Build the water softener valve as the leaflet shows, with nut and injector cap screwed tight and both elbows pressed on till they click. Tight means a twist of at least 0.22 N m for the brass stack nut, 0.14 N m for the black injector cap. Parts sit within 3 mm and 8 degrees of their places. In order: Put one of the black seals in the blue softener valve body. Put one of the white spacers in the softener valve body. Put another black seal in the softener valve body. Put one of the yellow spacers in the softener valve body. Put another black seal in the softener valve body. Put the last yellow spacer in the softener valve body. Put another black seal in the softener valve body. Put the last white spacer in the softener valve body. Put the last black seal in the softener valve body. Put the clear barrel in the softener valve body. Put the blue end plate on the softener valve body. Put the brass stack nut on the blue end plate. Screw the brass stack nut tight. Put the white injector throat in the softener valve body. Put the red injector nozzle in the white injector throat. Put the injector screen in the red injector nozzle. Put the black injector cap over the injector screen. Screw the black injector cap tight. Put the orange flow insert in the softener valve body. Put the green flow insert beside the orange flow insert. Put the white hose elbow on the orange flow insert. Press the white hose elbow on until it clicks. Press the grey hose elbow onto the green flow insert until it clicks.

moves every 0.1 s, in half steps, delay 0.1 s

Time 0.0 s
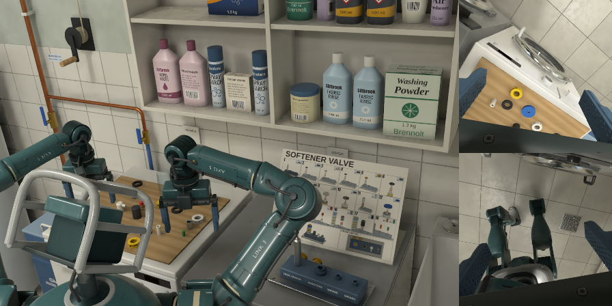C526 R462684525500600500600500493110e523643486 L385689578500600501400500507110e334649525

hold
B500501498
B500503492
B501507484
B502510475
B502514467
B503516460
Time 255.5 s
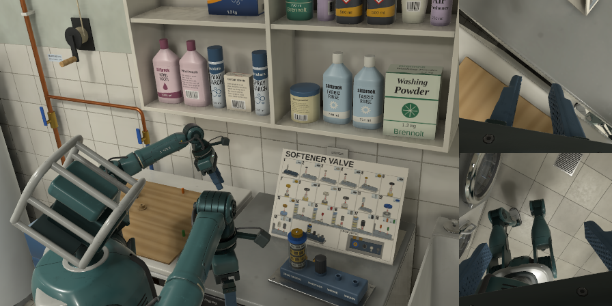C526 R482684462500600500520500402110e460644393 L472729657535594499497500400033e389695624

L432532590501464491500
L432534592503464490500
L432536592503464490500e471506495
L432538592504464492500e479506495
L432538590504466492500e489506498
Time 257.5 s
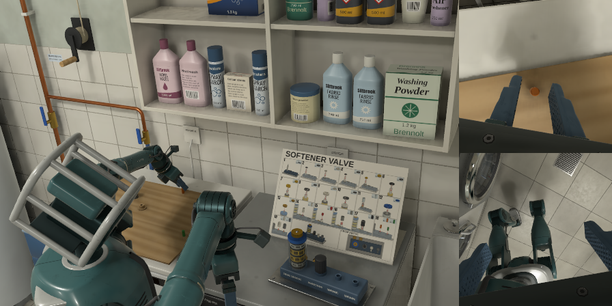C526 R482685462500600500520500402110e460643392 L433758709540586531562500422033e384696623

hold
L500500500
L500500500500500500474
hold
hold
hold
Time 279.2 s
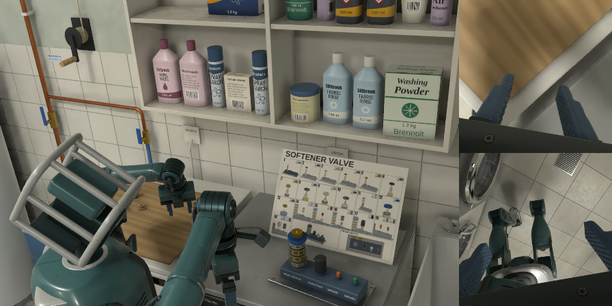C526 R482684462500600500520500402110e460643392 L438732624495592539599498516051e368696618

L413520577497464499500
L413520577498464501500
L415520577497464499500
L415522577497464499500
L416522576497464499500e474504480
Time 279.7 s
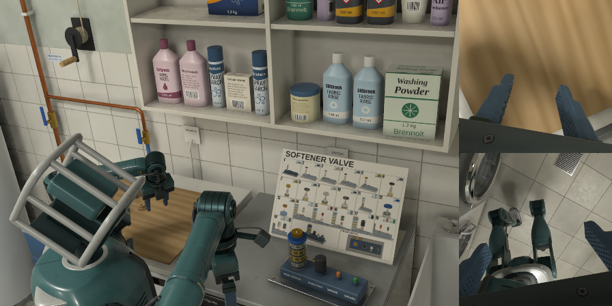C526 R482684462500600500520500402110e460643392 L415737644484593532588499547051e351692608

L417524578499464498500
L419526577499464498500
L417526578499464498500
L419526577499466498500e506508506
L421526577499466498500
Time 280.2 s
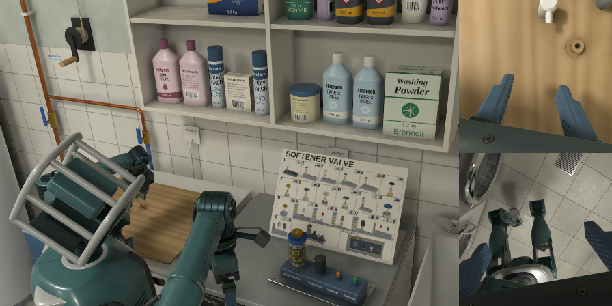C526 R482684462500600500520500402110e460642392 L393744664476594524568499573051e347692605

L431526569499470498500
L440524559499472498500
L453522548500478500500
L466518537500484500500
L484512520500492500500
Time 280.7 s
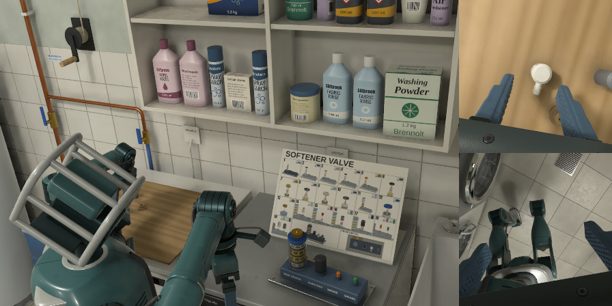C526 R482684462500600500520500402110e460643392 L375750681473595515547499588051e351693608

L496504508
L503500501502500499500
hold
L500502500
L502518499
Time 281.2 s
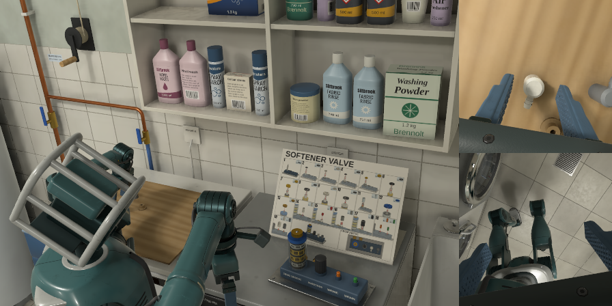C526 R482684462500600500520500402110e460643392 L373752683473595514543499590051e352693609

L502534499e501512504
L504542501e504514505
L503536501e508514504
L500520500e503506501
hold
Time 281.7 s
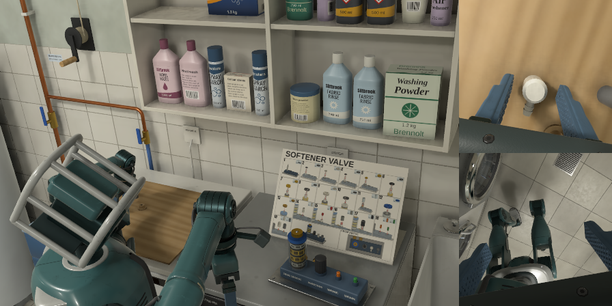C526 R482684462500600500520500402110e460643393 L374759683473595514543499590051e353696610

hold
L500502500500500500467
hold
L500500500
hold
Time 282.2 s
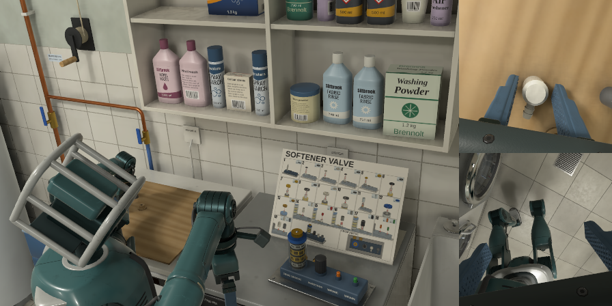C526 R482684462500600500520500402110e460643393 L374760683473595514543499590036e353696610

hold
hold
hold
L500500500500500500490
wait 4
L507476491500504500500
L521454480500506500500
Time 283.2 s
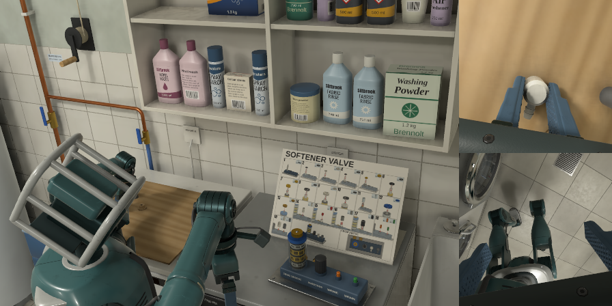C526 R482684462500600500520500402110e460643393 L374760683473595514543499590026e353696610

L544452457500512500500
L567464436498518501500
L579472423498522501500e482496485
L584476420498524501500e491502493
L584478420499524498500e497500497
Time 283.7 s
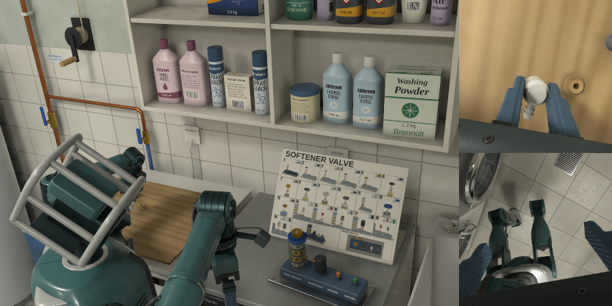C526 R482684462500600500520500402110e460643393 L388749669475595519556499583026e349693607

L584478420499524498500e506498504
L584480420497524499500e512504511
L589482420498524501500
L589484420498524501500
L587484421498524501500
